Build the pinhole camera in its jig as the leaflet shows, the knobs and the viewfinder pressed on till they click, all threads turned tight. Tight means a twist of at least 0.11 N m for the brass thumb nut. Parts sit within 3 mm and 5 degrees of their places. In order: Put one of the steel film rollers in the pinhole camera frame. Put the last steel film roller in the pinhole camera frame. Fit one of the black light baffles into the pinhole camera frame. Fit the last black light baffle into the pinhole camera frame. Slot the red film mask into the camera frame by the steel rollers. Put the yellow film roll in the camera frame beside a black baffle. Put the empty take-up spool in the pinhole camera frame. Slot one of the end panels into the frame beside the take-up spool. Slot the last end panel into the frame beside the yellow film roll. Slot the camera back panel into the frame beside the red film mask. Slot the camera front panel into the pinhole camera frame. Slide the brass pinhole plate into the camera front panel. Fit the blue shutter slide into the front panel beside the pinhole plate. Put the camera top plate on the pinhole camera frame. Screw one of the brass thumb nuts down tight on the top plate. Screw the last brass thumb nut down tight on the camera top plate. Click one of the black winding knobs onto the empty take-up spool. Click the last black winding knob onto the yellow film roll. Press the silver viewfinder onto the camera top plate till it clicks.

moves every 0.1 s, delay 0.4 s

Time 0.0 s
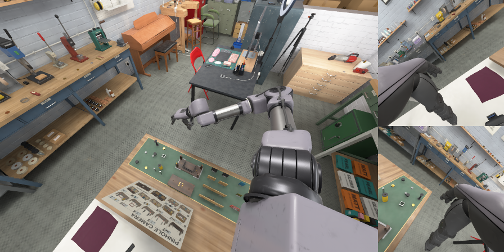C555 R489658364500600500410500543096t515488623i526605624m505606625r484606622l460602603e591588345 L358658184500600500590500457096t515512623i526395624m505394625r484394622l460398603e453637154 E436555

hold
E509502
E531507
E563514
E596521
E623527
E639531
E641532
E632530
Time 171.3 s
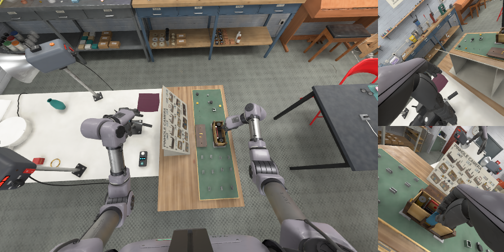C569 R566701322493600498401493490000t515540624i521554625m505554625r488543556l472540551e577637253 L430654313500600500470500405096t515512623i526395624m505394625r484394622l460398603e430647223 E497569

R500505500
R500505500
R500505500
R500505500
R500505500
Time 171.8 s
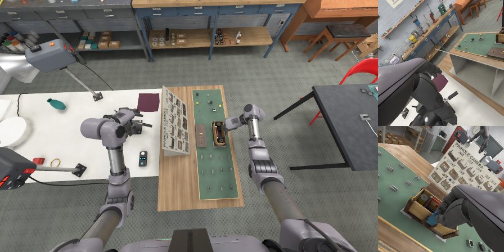C569 R566704322493600498401493490000t515540624i521554625m505554625r488543556l472540551e576636254 L430654313500600500470500405096t515512623i526395624m505394625r484394622l460398603e430647223 E497569

hold
R500501500
hold
hold
Rt501509497i500495498m500497499
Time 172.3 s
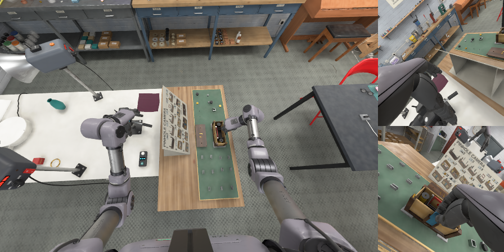C569 R566707322493600498401493490000t515540624i521554625m505554625r488543556l472540551e576636255 L430654313500600500470500405096t515512623i526395624m505394625r484394622l460398603e430647223 E497569

Rt500503499i500498499m500499500
Rt500499500i500501500m500501500
hold
Rt500499500i500501500m500501500
Rt500499500i500501500m500501500
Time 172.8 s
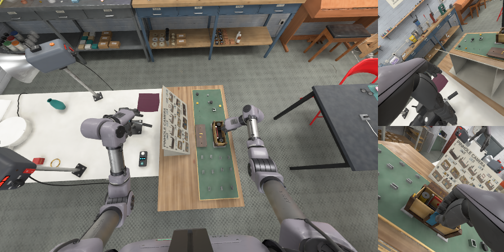C569 R566707322493600498401493490000t515540624i521554625m505554625r488543556l472540551e576636255 L430654313500600500470500405096t515512623i526395624m505394625r484394622l460398603e430647223 E497569

Rt500497500i500503500m500503500
Rt500494500i501507500m500506500r500499502l500499502
Rr500498506l500499504
Rm500504500r500497507l500499504
Ri500501500r500498506l500499505
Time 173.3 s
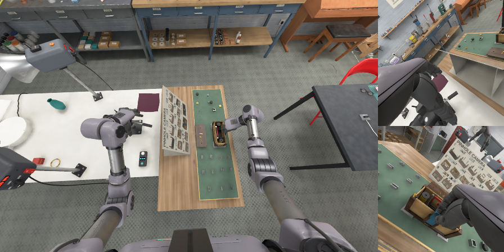C569 R566707322493600498401493490003t514538624i521556625m505555625r488543556l472540551e576636255 L430654313500600500470500405096t515512623i526395624m505394625r484394622l460398603e430647223 E497569

Rr500499504l500499504
Rt501500500r500500503l500499504
R500494500l500499503
R500487500
R501482500
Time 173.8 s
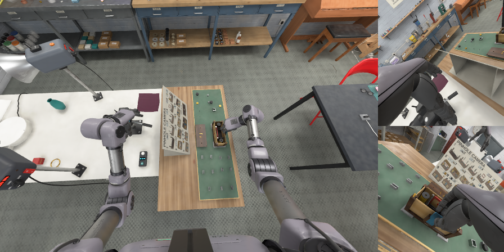C569 R566707322493600498401493490015t514532624i522562625m505561625r489540563l473539556e576636255 L430654313500600500470500405096t515512623i526395624m505394625r484394622l460398603e430647223 E497569

R500480500
R500483500
R500488500
R500493500
hold
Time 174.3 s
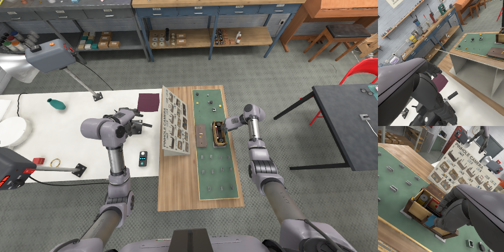C569 R566701322493600499401493490015t515532624i522562625m505561625r489540566l473538560e577637252 L430654313500600500470500405096t515512623i526395624m505394625r484394622l460398603e430647223 E497569

hold
hold
hold
hold
B503501501
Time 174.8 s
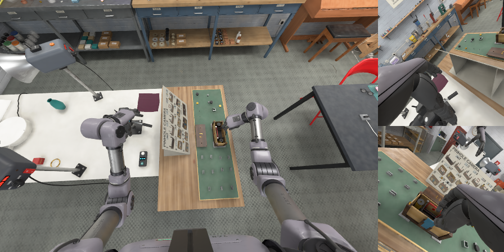C569 R566696321493600498401493490015t515532624i522562625m505561625r489540566l473538560e578637251 L430654313500600500470500405096t515512623i526395624m505394625r484394622l460398603e430647223 E497569

B511503505
B524506510
B537509515
B548513520
B555515523
B560516524
B561516524
